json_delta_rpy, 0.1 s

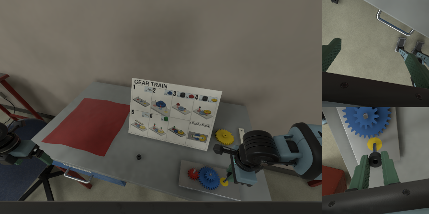R 292 -262 893, 0 0 -100, 98 -21 0, 21. L 334 494 910, -1 0 -100, 0 -100 0, 110. Base. Head 0 45. Camera 117 0 1428, 71 0 -71, 0 -100 0

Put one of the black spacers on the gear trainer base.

{"right": {"position": {"x": -0.5, "y": 0.1, "z": -2.5}, "grip": 0.00}}
